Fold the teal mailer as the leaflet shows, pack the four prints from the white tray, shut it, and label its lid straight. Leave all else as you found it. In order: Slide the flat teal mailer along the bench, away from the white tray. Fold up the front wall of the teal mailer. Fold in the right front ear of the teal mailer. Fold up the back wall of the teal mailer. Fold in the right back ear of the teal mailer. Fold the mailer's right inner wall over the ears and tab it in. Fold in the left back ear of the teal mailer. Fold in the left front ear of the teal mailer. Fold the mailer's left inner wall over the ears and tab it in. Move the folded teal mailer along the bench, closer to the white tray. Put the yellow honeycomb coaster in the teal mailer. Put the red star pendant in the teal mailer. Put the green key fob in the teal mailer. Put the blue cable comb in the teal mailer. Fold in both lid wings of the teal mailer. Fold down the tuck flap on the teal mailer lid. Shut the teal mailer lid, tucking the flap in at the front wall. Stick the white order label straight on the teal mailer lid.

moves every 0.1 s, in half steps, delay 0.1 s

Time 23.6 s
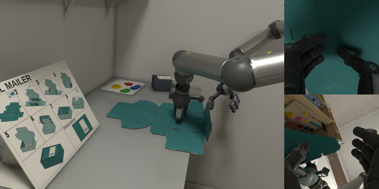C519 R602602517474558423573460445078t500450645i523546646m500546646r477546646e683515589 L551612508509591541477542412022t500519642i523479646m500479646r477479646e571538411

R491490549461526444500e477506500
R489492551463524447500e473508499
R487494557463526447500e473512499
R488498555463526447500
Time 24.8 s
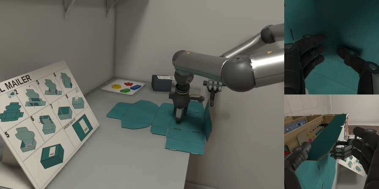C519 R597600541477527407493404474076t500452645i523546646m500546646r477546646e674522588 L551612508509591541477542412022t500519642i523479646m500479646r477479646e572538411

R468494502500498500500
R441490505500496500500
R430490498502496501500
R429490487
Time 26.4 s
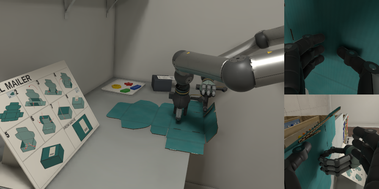C519 R583599518479528406494404473076t500452645i523546646m500546646r477546646e665529585 L551612508509591541477542412022t500519642i523479646m500479646r477479646e572538411

R475482541
R474480559
R486486575
R501494575
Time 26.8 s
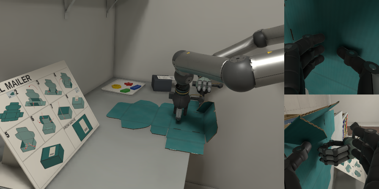C519 R578596529479528406494404473076t500452645i523546646m500546646r477546646e661526585 L551612508509591541477542412022t500519642i523479646m500479646r477479646e572538411

R505498545
R501500511
hold
hold
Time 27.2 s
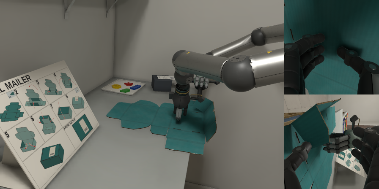C519 R579596538479527406494404473076t500452645i523546646m500546646r477546646e660525585 L551612508509591541477542412022t500519642i523479646m500479646r477479646e572538411

hold
R501500498
R494500498502498501500 L507530483t500540504i500498500m500498500r500498500
R457500499507490506500 L507518483t500544502i500494500m500494500r500494500
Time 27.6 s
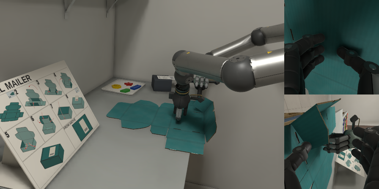C519 R579596538479528406494404473076t500452645i523546646m500546646r477546646e659525585 L551612508509591541477542412022t500519642i523479646m500479646r477479646e572538411

R422498496516480510500 L507502481t500549500i500491500m500491500r500491500
R427486478530466518500 L499488471502502499500t500550498i500489500m500489500r500489500
R453476465543456526500e404414466 L491478456510504501500t500545495i500488500m500488500r500488500
R478474459548452529500 L487474439518506501500t500538493i500488500m500488500r500488500
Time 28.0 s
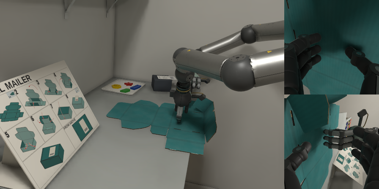C519 R566595535494541409511410459076t500452645i523546646m500546646r477546646e637515578 L551608506510590541477543413059t500546645i523470646m500470646r477470646e570538404

R491478456548450529500 L486472430525508500500t500528492i500488500m500488500r500488500
R500484454546450529500 L482470427529508501500i500489500m500489500r500489500
R506490454545452526500e455438465 L480470428531508502500t500485504
R510496455546450529500e465462468 L473472431532510502500t500474506i500496500m500496500r500496500
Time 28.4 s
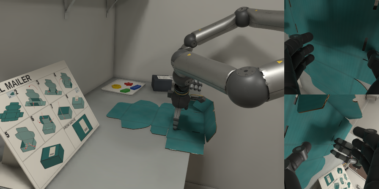C519 R564592526512571430549435442076t500452645i523546646m500546646r477546646e626497571 L547602491511581557472558423104t500578638i523456647m500456647r477456646e571542380

R511498457546450529500e468464467 L469474436533512501500t500473506
R511500459545452526500e469462467 L465478437535512501500t500482503
R509504459545452526500e465472462 L459480437539510502500
R506522460545450526500 L459482437539510500500
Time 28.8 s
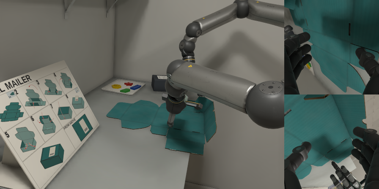C519 R566592518514592464581469450076t500452645i523546646m500546646r477546646e621489565 L539596477516564575465575443080t500551645i523454647m500454647r477454646e575544363

R502540461544452528500 L458482439539512500500
R502560469536462522500 L457488443541512501500
R501572480524472517500 L457494451543512501500
R501568490514486510500e473552478 L462516480539512502500e474488557
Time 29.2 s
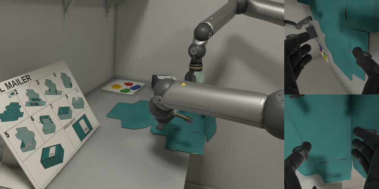C519 R566603511503600496597496475076t500452645i523546646m500546646r477546646e611489554 L529592464523538590461588472077t500549645i523454647m500454647r477454646e576544360

R501554498e486552492 L466536510535510501500e466488596
R503534505 L477530515524506502500
L492510506
R504500499
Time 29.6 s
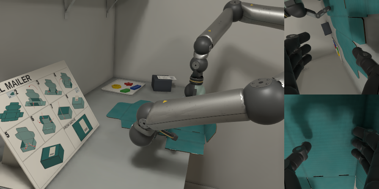C519 R566613511500600500598500479076t500452645i523546646m500546646r477546646e610496554 L522598464528518594459591495077t500549645i523454647m500454647r477454646e572543374

L507498498
hold
hold
hold
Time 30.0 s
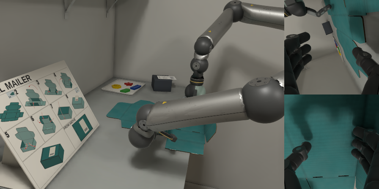C519 R566613510500600500598500478076t500452645i523546646m500546646r477546646e609496554 L522598464528518594459591495077t500549645i523454647m500454647r477454646e572543374

R503500505 L505498505
hold
hold
R502498501
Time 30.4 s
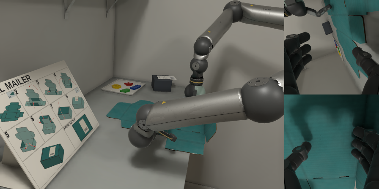C519 R566613511500600500598500478076t500452645i523546646m500546646r477546646e610496554 L523598465528518594459591494077t500549645i523454647m500454647r477454646e572543375

hold
hold
R502504499502500507500e501512504
R505510497504500518500e513524520
R509508498506500524500e518524526
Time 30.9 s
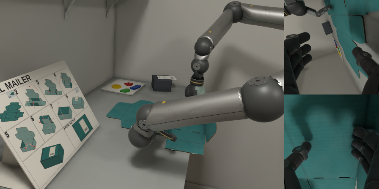C519 R566614511494600501597506478076t500452645i523546646m500546646r477546646e611499556 L522598464528518594459591495077t500549645i523454647m500454647r477454646e572543375

R509498498505500526500
R509498498505500526500
R511500499505500526500
R509500496507500529500
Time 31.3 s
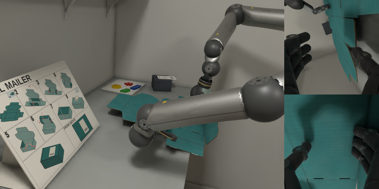C519 R567614511475597505594526479076t500452645i523546646m500546646r477546646e615500561 L523598464528518594459591494077t500549645i523454647m500454647r477454646e572543375

R509500498507500529500
R511500497505500528500
R511498497505500528500i500501501m500501501e516534519
R507500498503500519500e517534513 L507500512
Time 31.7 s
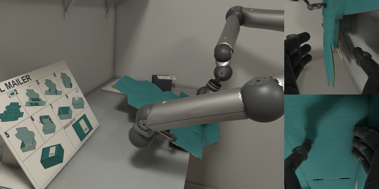C519 R569613510456589510587546481076t500452645i523546646m500546647r477546646e617504563 L523598464528518594459591495077t500549645i523454647m500454647r477454646e572543375

R502500501502500509500 L512504532
R500500500 L518508550
Rm500499499 L521510560
L522510564
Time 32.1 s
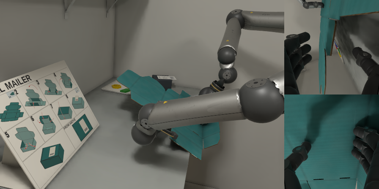C519 R569613510453587511585549481077t500452645i523546647m500547647r477546646e618506564 L525600474528518594459591495077t500549645i523454647m500454647r477454646e572545379

L521510560
L519508553
L517506546
Ri500501500 L513504530
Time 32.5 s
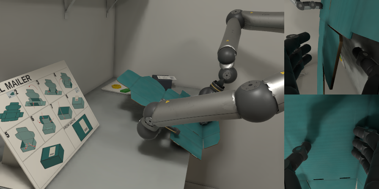C519 R569613510453587511585549481076t500452645i523546647m500546646r477546646e618506564 L529602486528518594459591495077t500549645i523454647m500454647r477454646e573548387

hold
L502498501
hold
hold
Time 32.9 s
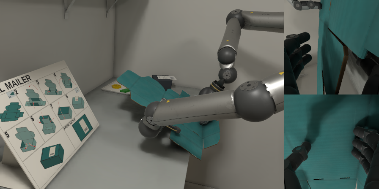C519 R569613510453587511585549481076t500452645i523546647m500546646r477546646e618506564 L530602488528518594459591494077t500549645i523454647m500454647r477454646e573548388

hold
hold
L503496495
hold
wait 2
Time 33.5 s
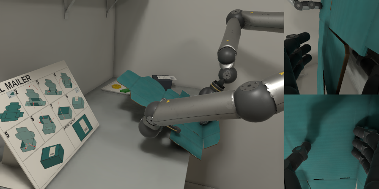C519 R569613510453587511585549481076t500452645i523546647m500546646r477546646e618506564 L530602488528518594459591494077t500549645i523454647m500454647r477454646e573548387

R498502501497500489500
R496504501495500478500
R493502502494500476500
R494502500494500476500
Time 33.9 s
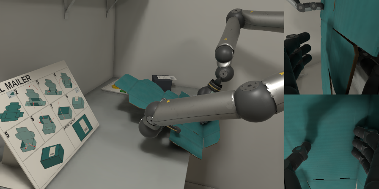C519 R568613510462592509590539480076t500452645i523546647m500546646r477546646e617504563 L530602488528518594459591494077t500549645i523454647m500454647r477454646e573548387

R494504500494500476500
R494504500494500476500
R494504500492500475500
R496504501493500473500 Lt500499500
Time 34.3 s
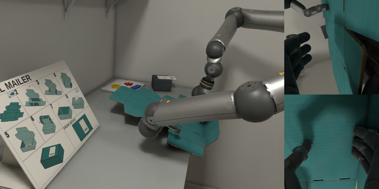C519 R567614511481598504596520479076t500452645i523547647m500546646r477546646e615503561 L530602487528518594459591494077t500549645i523454647m500454647r477454646e573548387

R496506501495500474500
R496510501494500476500
R498516501494500476500i500499500
R498518499495500474500 Lt500495500
